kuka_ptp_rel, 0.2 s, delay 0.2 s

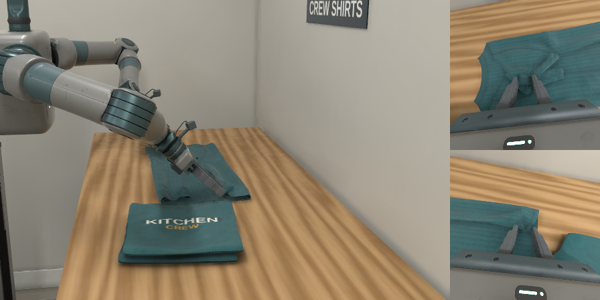R joints 81 50 -111 127 -160 72 -82, 623 -235 27, 71 0 -71, 0 -100 0, 38. L joints 90 53 -121 142 -153 78 -76, 521 248 42, 60 0 -80, 0 -100 0, 38. Torso joints 690. Base. Camera 369 -1788 564, 17 95 -26, 99 -17 0

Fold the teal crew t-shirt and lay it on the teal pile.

R: PTP_REL {A1 2.58, A2 0.29, A3 0.59, A4 0.75, A5 7.20, A6 0.11, A7 -2.20}
R: GRIP(41.5)
L: PTP_REL {A1 2.46, A2 0.35, A3 0.86, A4 0.33, A5 6.70, A6 -0.66, A7 -1.82}
L: GRIP(41.0)
